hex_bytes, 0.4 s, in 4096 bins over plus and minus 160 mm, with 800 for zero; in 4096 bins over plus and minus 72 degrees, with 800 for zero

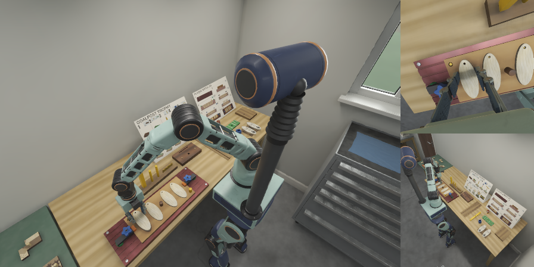R -296 876 426, 0 100 0, 67 0 74, 47. Base. Camera 942, 0 65 76, 100 0 0

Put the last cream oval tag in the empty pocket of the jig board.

7F1805881800800800BA6800800800
